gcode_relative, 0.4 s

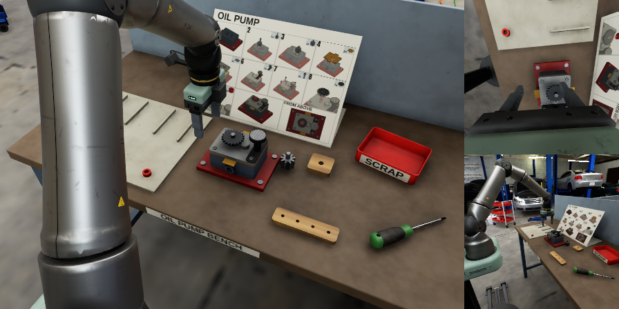R 563 144 155, -1 0 -100, 100 0 -1, 76. Camera -47 -217 741, 64 31 -70, 43 -90 -1

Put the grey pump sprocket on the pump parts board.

G91 G1 X31.4 Y-43.4 Z-32.8
